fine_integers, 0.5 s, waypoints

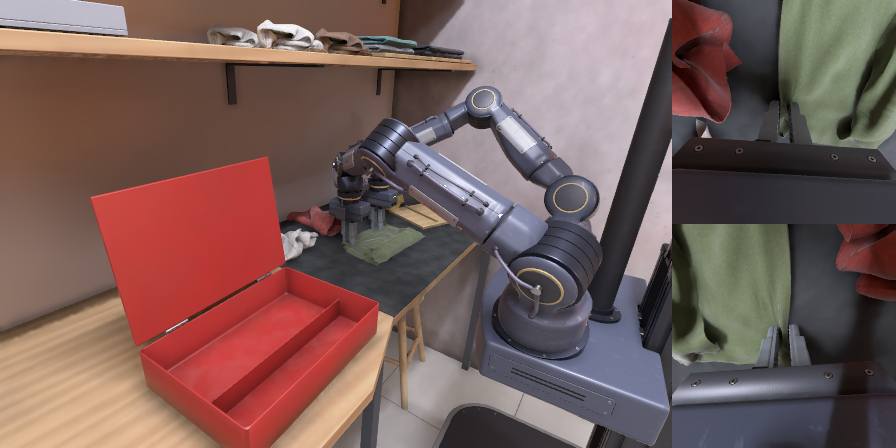R 563 -166 13, -3 0 -100, 100 -6 -3, 12. L 574 -13 13, -3 0 -100, -100 6 3, 11. Base. Camera 57 845 471, 51 -77 -38, -83 -56 2
56315,-16602,1299,-22707,-21384,311,1247,57388,-1287,1300,21407,-22740,-355,1141,0,0,0

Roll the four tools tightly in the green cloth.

55839,-16535,1113,-22725,-21409,237,608,56903,-1215,1123,21416,-22765,-334,378,5,-21,0
